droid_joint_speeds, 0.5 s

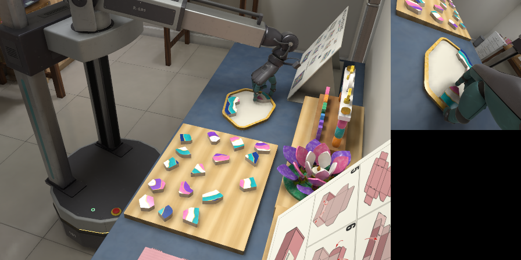R joints -29 77 282 -14 -105 151, 660 280 828, 5 8 -100, -54 -84 -10, 33, tips 15 11 122, 15 84 123, 7 34 81, -9 29 73, -18 31 64. Torso joints 709. Base. Camera 1160 -957 1682, -44 65 -62, 83 56 0

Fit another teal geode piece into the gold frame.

[0.01, 0.05, -0.020, -0.08, -0.01, -0.13, 0.72, 0.000, 0.013, -0.002, 0.000, -0.019, 0.000, -0.002, 0.001, 0.002, 0.000, 0.002, 0.009, 0.001, 0.002, 0.002, 0.000, 0.000, 0.000, 0.000]
